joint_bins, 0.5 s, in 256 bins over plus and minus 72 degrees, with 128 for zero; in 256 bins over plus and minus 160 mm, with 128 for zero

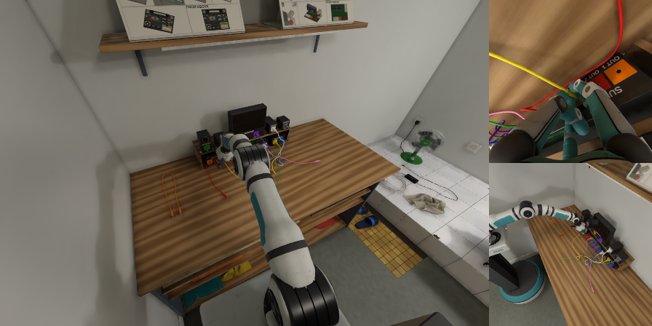R joints 7 69 52 5 34 -7, 877 -88 40, 44 -1 -90, 90 -5 44, 21, tips 0 28 100, 12 -6 149, 14 7 147, -8 9 146, -9 -4 147. Torso joints 683. Base. Camera 18 152 835, 67 -30 -68, -41 -91 0

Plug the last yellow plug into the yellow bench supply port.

128 125 133 128 125 127 11 128 128 128 128 128 128 128 128 128 128 128 128 128 128 128 128 128 128 128
